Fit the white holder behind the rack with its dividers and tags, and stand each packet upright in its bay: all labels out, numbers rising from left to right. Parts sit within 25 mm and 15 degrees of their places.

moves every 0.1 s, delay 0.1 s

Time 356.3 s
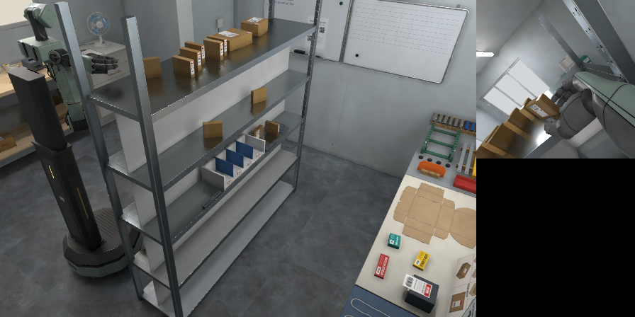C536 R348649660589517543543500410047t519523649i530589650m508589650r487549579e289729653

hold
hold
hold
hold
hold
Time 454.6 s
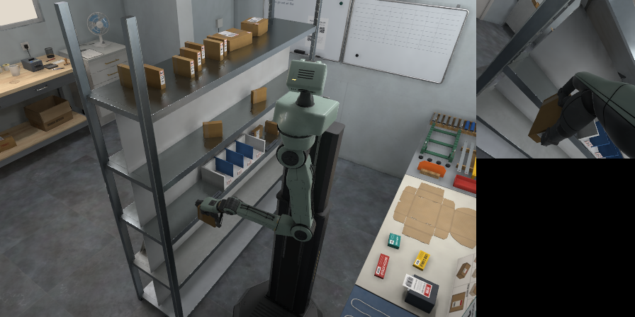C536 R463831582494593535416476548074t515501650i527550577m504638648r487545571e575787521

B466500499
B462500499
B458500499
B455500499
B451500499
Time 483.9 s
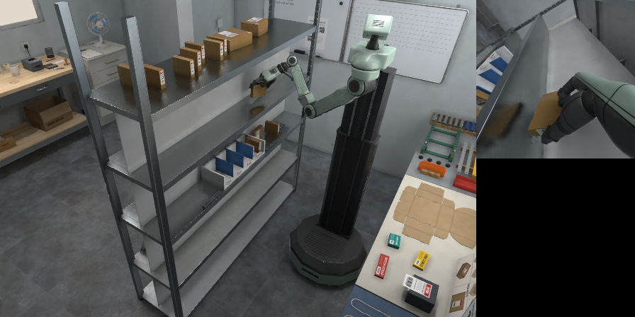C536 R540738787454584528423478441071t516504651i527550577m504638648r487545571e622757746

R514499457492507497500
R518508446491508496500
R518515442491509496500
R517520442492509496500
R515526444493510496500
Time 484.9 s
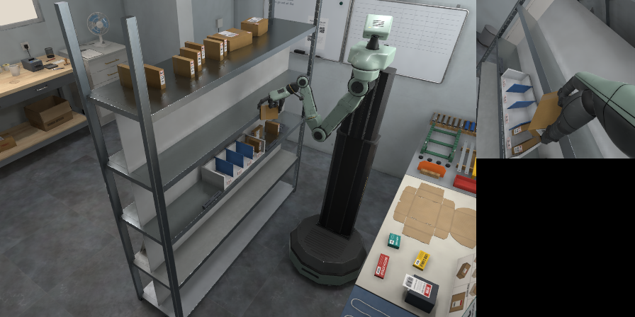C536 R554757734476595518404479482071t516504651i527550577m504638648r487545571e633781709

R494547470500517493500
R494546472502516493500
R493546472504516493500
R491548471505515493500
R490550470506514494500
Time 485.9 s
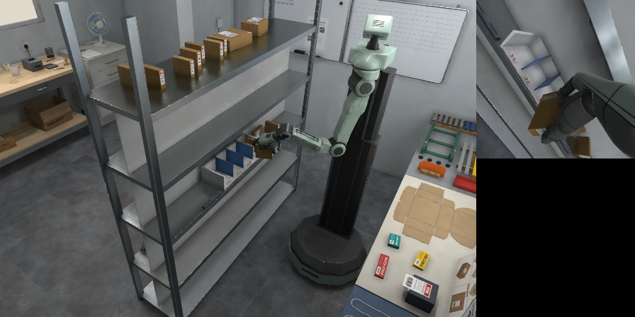C536 R545812703511592537408495539071t516504651i527550577m504638648r487545571e649788684

R479537487509506504500
R479534491508505504500
R480527496507505504500
R482518501506504504500
R489508502504502503500
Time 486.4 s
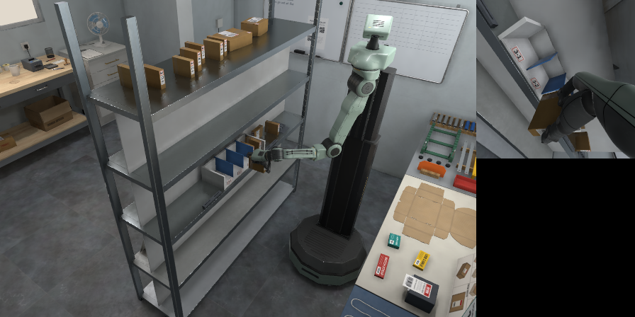C536 R534832697511585551414482548071t516504651i527550577m504638648r487545571e639786679

hold
hold
hold
R490500508498500499500
R480501516497500497500
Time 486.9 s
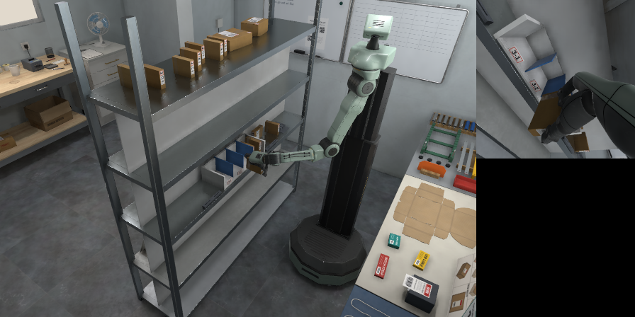C536 R531834697509584554416478549071t516504651i527550577m504638648r487545571e636785678

R473500520497500497500
R470500521
R470499521499500500500
R470499520
R469498520
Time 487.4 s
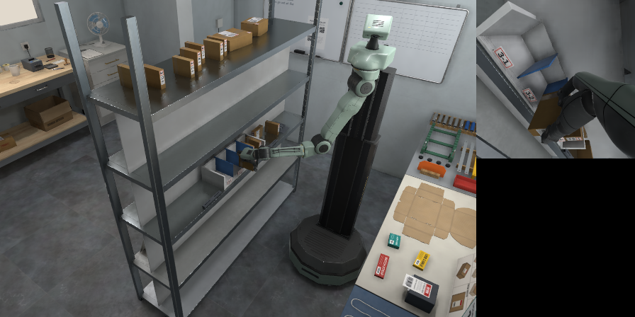C536 R517834708513585551415483550071t516504651i527550577m504638648r487545571e622779679

R469499521
R470500521
R472500519
R479504514
R488510507
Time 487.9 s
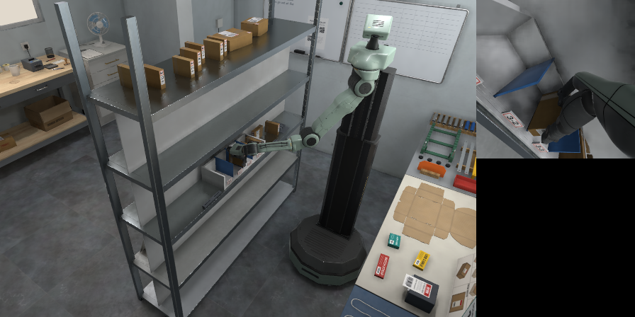C536 R501834719513585551415483550071t516504651i527550577m504638648r487545571e605769683

R495516503
R499517500
R500515499
R500510499
R500505500
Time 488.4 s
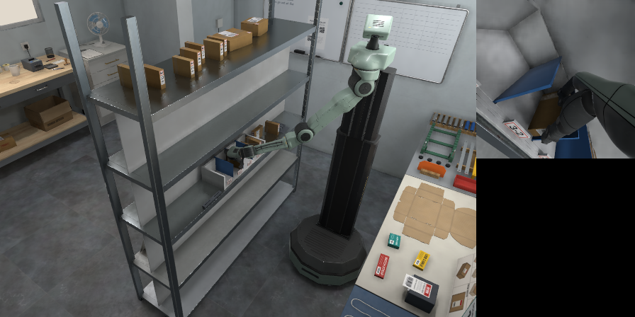C536 R497842721513585551415483550071t516504651i527550577m504638648r487545571e597762683

hold
hold
Rt506491499m500505499
Rt506485497m500506498
Rt506482496m500507498
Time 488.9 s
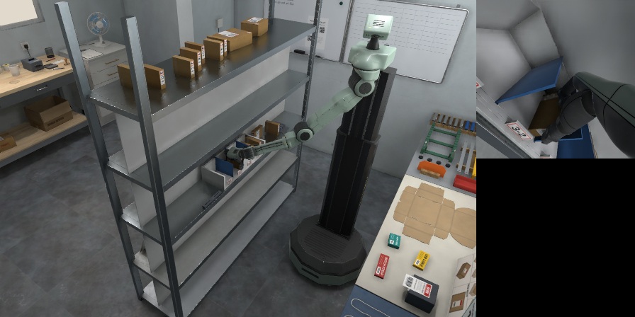C536 R497843721512585551415482550073t516503651i527550577m503640648r487545571e596762683

Rt504489497m500506498
Rt501500500m500502499
Rt500506502m501500500
Rt499504501m500497501
Rt499503501m500495502
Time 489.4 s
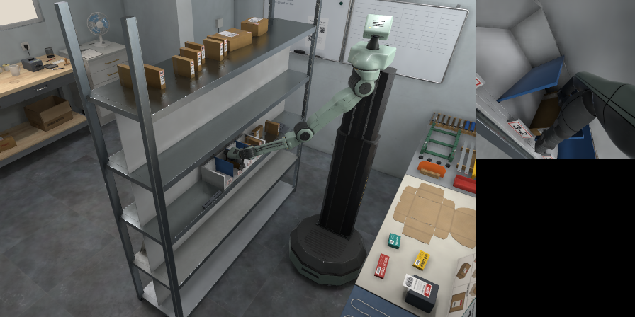C536 R497843721512585551415482550089t523490648i527550577m503645646r487545571e596762683

hold
Rm500498501
Rt500501500m500501499
Rm500503499
R500498500
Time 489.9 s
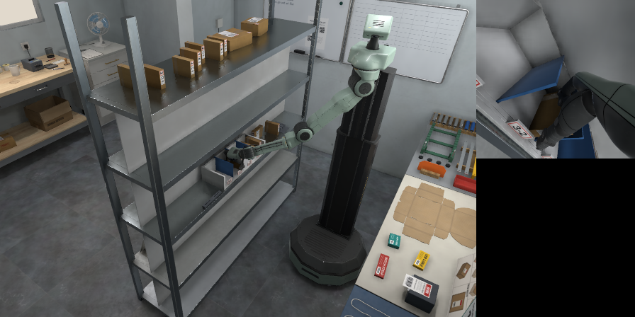C536 R497843721512585551415483550084t522493649i527550577m503641647r487545571e596762683

R500489500t499496499m501502500
R501480500t499493498m502501500
R506478496t499492498
R514481492t499493498
R523485487
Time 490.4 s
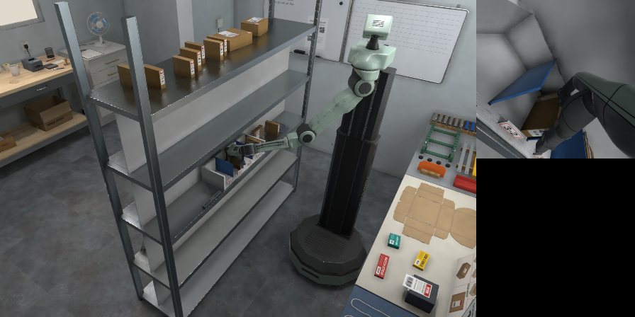C536 R498837720512586550415483550091t521487648i527550577m504644647r487545571e602767683

R529489484t499497499
R530490490499499501500
R529491500497497502500
R530491513496496503500
R531490525495496504500
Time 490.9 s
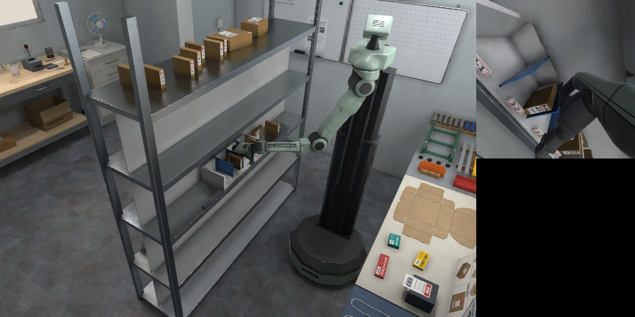C536 R512830715509587548414482548096t520482646i527550577m505644647r487545571e621779683

R532490532493496504500
R533492540491496503500
R534494546489497503500
R532496547488498503500
R529499545487499502500
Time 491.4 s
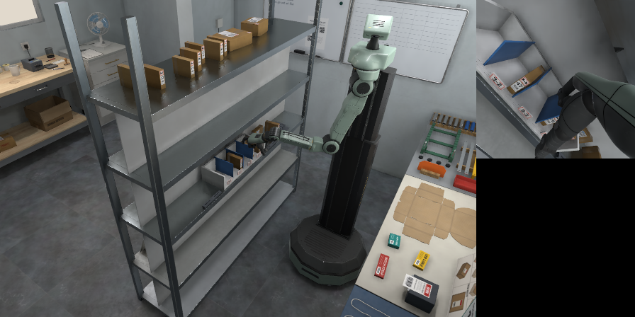C536 R530825734499594535412483544096t520482646i527550577m505644647r487545571e643787690

R527501544487499502500
R527501543487499503500
R528500542488499503500
R527500544489499504500
R525500547490498505500
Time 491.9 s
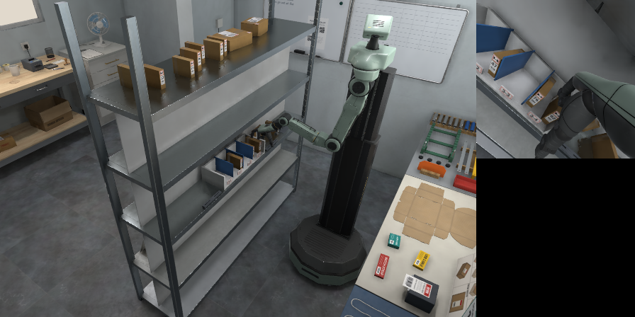C536 R545825757493599510411489545096t520482646i527550577m505644647r487545571e650788697

R524499550490497505500
R522499555490497506500
R518499557490497506500
R509499548491497506500
R501499534493498505500
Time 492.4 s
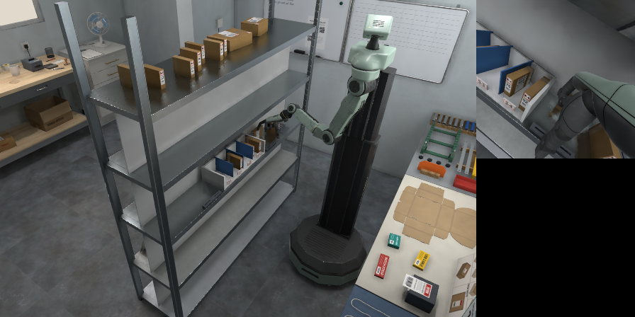C536 R557825784482598490410488542097t520482646i527550577m505644647r487545571e647784713

R499500516496499503500
hold
hold
hold
hold
